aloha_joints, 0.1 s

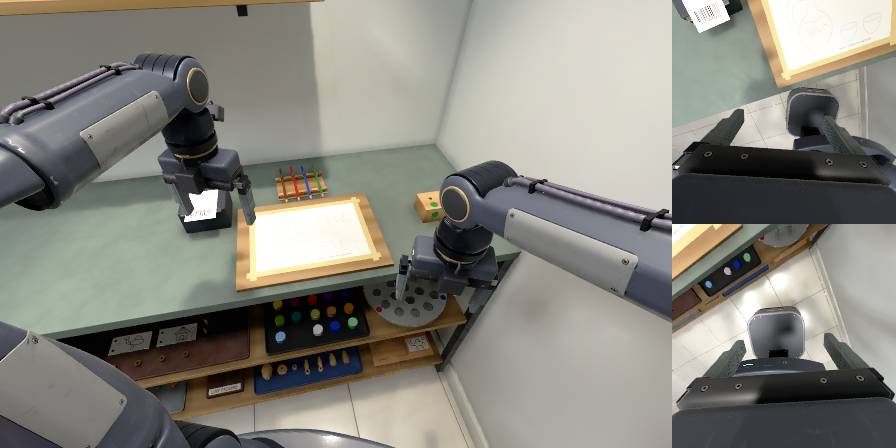R joints -28 14 4 105 -19 73 39, 366 -92 165, 0 0 -100, 0 -100 0, 110. L joints 0 6 1 86 -20 89 2, 411 303 246, 0 0 -100, 0 -100 0, 110. Torso joints 451. Base. Camera 52 14 627, 69 14 -71, 20 -98 0
[-0.005, 0.111, 0.022, 1.497, -0.352, 1.546, 0.038, 1.00, -0.481, 0.249, 0.069, 1.833, -0.329, 1.266, 0.681, 1.00, 0.451, 0.000, 0.000, 0.000]

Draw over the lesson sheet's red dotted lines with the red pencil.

[-0.004, 0.111, 0.022, 1.497, -0.352, 1.545, 0.037, 1.00, -0.482, 0.249, 0.069, 1.833, -0.329, 1.266, 0.683, 1.00, 0.451, -0.006, 0.032, -0.073]
